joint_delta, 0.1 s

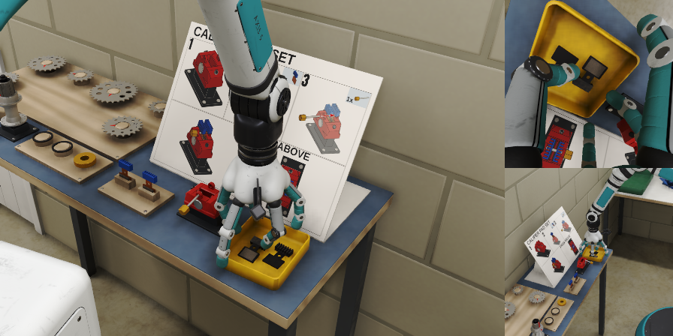R joints 6 62 89 0 29 -64, 617 -62 51, 0 0 -100, 54 84 0, 74, tips 0 -31 147, 82 -27 147, 18 25 147, -43 60 147, -71 -23 147. Torso joints 860. Base. Camera -46 -294 662, 77 28 -57, 36 -93 3

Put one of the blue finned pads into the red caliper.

R500485509500506500499t500500500i501500500m500501500r500499500l500500500
